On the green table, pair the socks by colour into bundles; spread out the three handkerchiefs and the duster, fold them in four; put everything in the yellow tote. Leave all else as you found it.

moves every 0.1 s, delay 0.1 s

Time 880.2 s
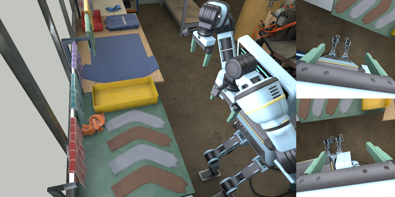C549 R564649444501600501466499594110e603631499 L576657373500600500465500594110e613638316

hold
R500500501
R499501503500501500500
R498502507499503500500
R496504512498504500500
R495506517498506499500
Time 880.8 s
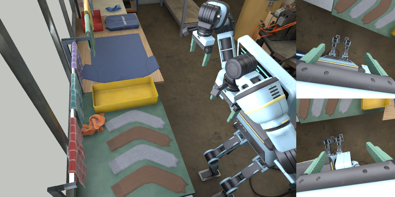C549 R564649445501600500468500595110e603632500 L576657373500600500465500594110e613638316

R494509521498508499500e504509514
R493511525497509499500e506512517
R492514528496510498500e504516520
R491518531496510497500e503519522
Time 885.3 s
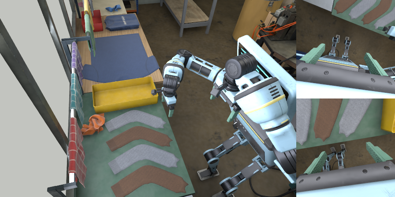C549 R533733434500600500471500596110e559694505 L576657373500600500465500594110e613639316

B508490506
B513485509
B516480511
B519476513
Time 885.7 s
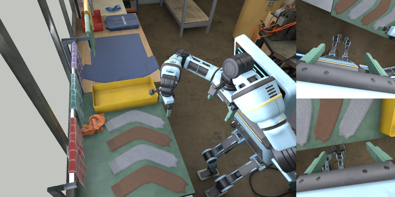C549 R529733434500600500470500595110e553694506 L572657374500600500464500593110e610639318

B522473515
B525470517
B527468519
B529466520
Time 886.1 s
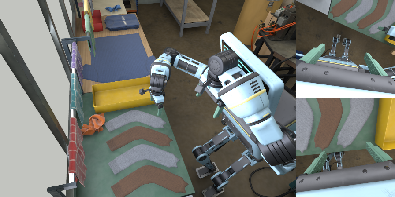C549 R514733436500600500465500594110e535694508 L561657378500600500460500592110e601639323

B530464521
B530463521
B530463522
B530464521
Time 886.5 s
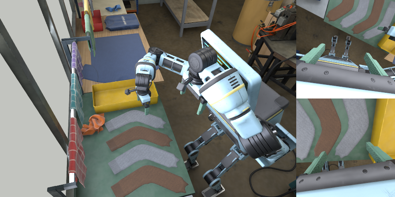C549 R495733436500600500460500591110e511694510 L545657381500600500454500589110e589639329

B529466520
B527468519
B525470518
B522472516
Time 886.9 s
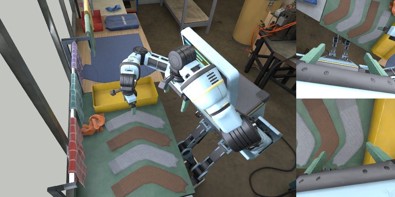C549 R476733436500600500454500589110e488694510 L529657384500600500449500586110e576639335

B519476514
B516480511
B513484509
B509489507
